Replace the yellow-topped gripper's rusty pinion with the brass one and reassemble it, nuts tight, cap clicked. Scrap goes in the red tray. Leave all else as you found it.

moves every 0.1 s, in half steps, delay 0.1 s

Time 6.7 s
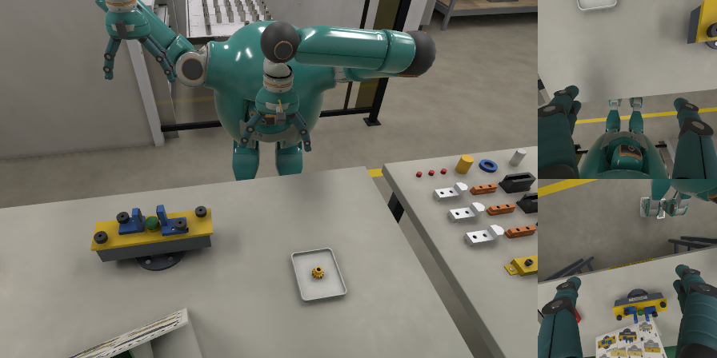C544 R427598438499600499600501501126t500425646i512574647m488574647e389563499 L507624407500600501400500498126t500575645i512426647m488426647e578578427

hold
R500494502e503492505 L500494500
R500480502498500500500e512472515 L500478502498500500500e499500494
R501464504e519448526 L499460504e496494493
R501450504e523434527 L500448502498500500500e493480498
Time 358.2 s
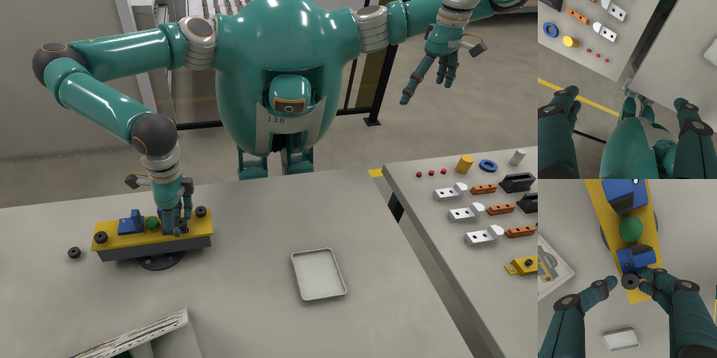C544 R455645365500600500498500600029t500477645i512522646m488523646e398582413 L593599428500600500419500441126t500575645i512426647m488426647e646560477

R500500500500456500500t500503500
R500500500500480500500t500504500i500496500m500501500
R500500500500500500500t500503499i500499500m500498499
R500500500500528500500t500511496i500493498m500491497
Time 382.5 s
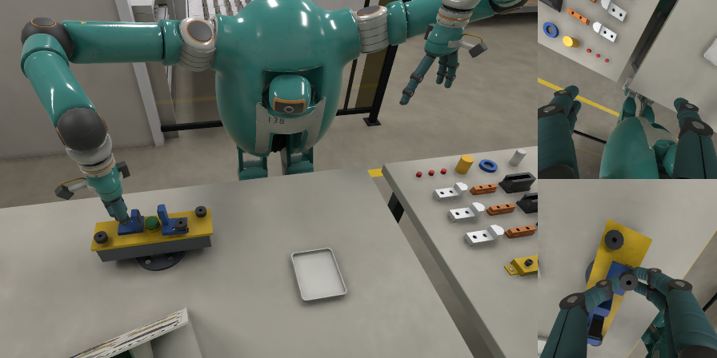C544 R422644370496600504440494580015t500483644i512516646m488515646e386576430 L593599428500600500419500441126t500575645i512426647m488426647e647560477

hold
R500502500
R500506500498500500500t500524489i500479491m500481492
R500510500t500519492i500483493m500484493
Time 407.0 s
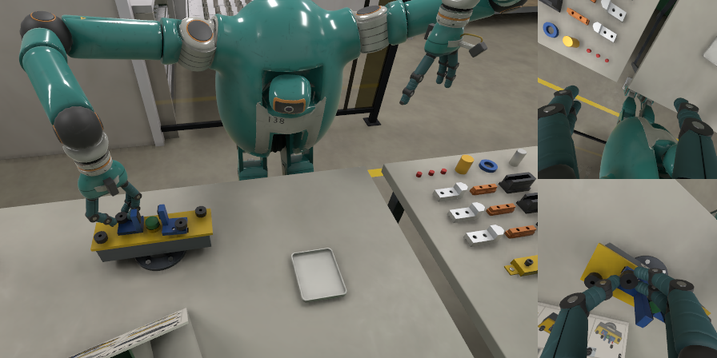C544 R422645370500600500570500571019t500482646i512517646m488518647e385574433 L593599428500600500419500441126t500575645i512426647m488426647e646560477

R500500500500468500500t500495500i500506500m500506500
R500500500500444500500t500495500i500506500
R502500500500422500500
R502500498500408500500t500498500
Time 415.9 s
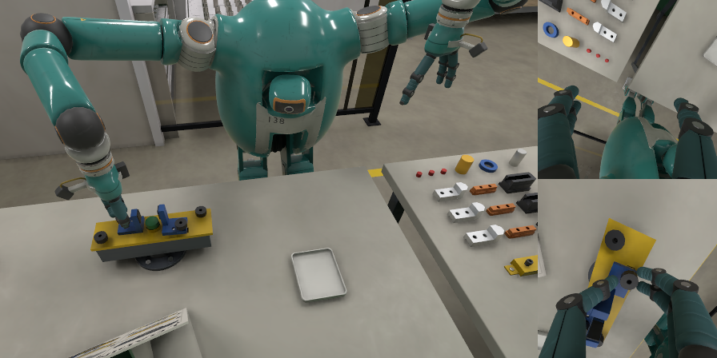C544 R422645370500600500441500581024t500479645i512521646m488520646e385575433 L593599428500600500419500441126t500575645i512426647m488426647e647560477

R498500500500562500500t500499500i500497501m500501500
R498500500500584500500t500506498i500497499m500495498
R498500500500596500500t500512496i500493497m500490497
R498500500500600500500t500514494i500492496m500489496e500494500
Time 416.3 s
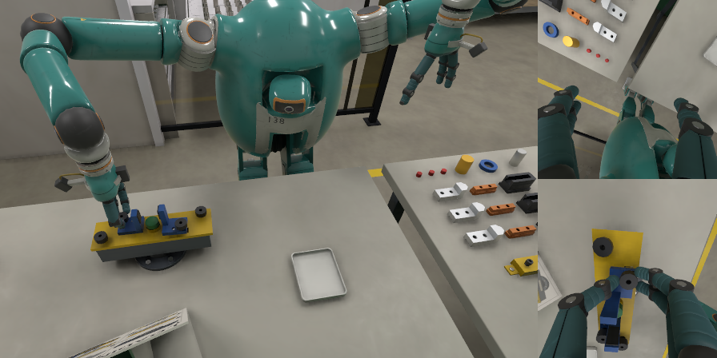C544 R422645370500600500479500598020t500481645i512517646m488519646e385575433 L593599428500600500419500441126t500575645i512426647m488426647e647560477

R498500500500600500500t500514494i500491496m500488495
R498500500500598500500m500487495
R500500502500584500500t500508497i500495498m500492498
R500498502500556502500t500501500i500499500m500499500
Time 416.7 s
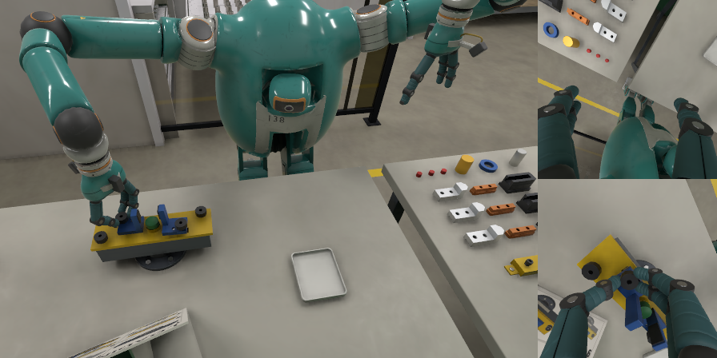C544 R422646370500600500550500587016t500483644i512516645m488517646e385574433 L593599428500600500419500442126t500575645i512426647m488426647e646560477

R500500502500530500500t500499500i500501500m500502500
R500500500t500498500i500503500m500503500
R500500500500494500500t500497500i500504500m500504500
R500500500502470500500t500495500i500505500m500504500
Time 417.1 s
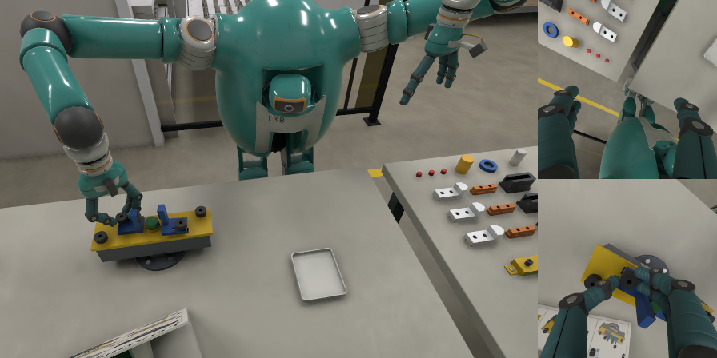C544 R422646370500600499572500570021t500481645i512518646m488520646e385574434 L593599428500600500419500441126t500575645i512426647m488426647e646560477

R500500500502444500500t500495500i500504501
R502500498500420500500t500496500i500503501m500502500
R502500498498404500500
R502500500500400500500i500502500e500496498
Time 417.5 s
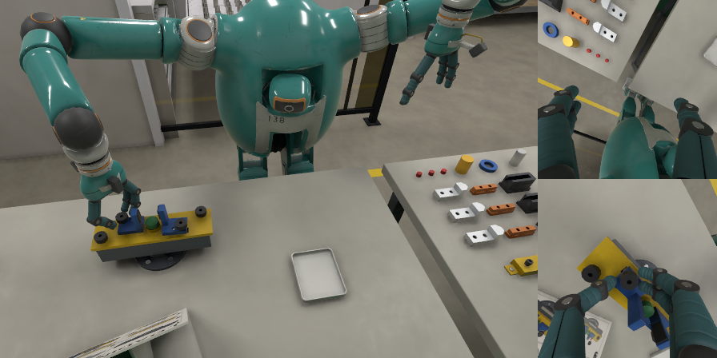C544 R422646370500600500540500591030t500476645i512523646m488524646e385575433 L593599428500600500419500441126t500575645i512426647m488426647e646560477

R502500500500400500500
R502500498500402500500i500501500
R500500500500414500500t500504500i500496500m500495500
R500500500500438498500
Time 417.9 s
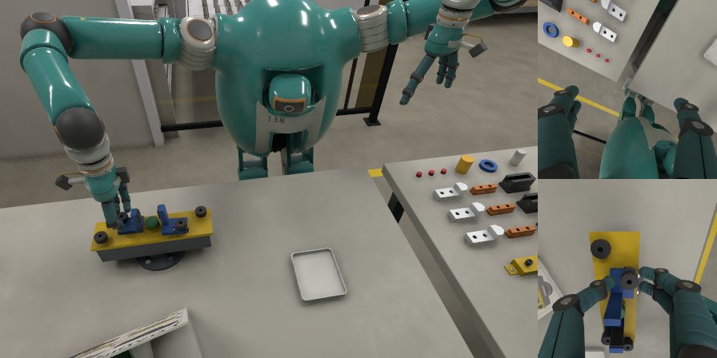C544 R422646370499600500468500595032t500475645i512524646m488524646e385575433 L593599428500600500419500441126t500575645i512426647m488426647e646560477

R500500500500464500500i500495500
R500500500500486500500t500504500i500495500m500495500
R502500500500508500500i500496500
R500500500500536500500t500505499i500496499m500496499
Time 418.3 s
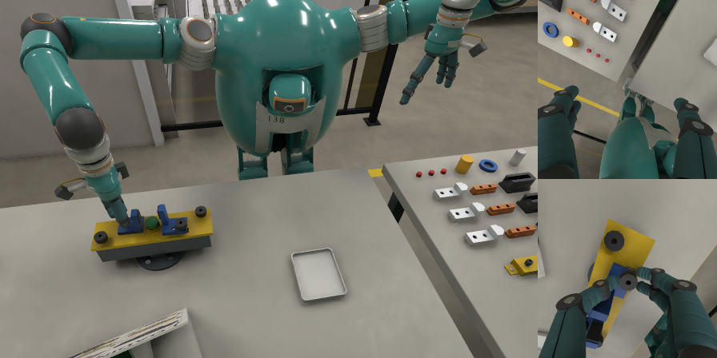C544 R422646370499600500441500580023t500479645i512519646m488519647e385575433 L593599428500600500419500441126t500575645i512426647m488426647e646560477

R500500500500562500500t500514495i500490497m500489496
R498500500500584500500t500515494i500490496m500488495
R498500500500596500500t500514494i500489496m500487495
R498498500500600500500i500489496m500486495
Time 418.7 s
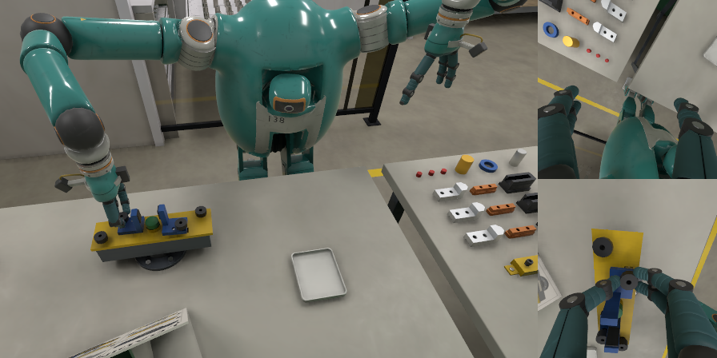C544 R422646370500600500478500598016t500483644i512516646m488517646e385575433 L593599428500600500419500441126t500575645i512426647m488426647e646560477

R498498500500600500500t500513495i500490497m500487496
R498498502500598500500t500512495i500491497m500488496
R500498502500584502500t500508497i500494498m500493497e500492500
R500500500500556502500t500501500i500499500m500499500
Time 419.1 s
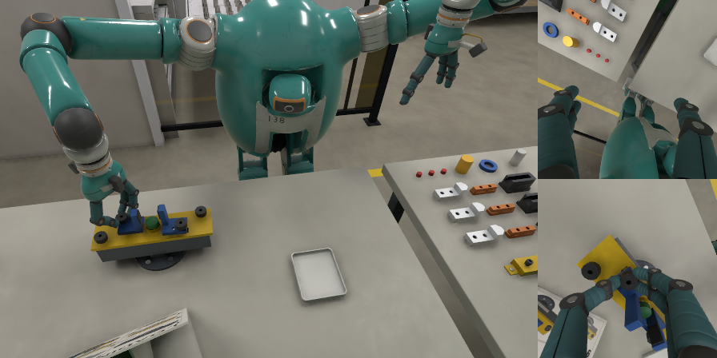C544 R422646370500600500550500587016t500483644i512515646m488517646e385575433 L593599428500600500419500441126t500575645i512426647m488426647e646560477

R500498500500530500500t500499500i500501500m500501500
Rt500498500i500503500m500502500
R500500500500494500500t500497500i500504500m500503500
R500500500500470500500t500495500i500506500m500505500
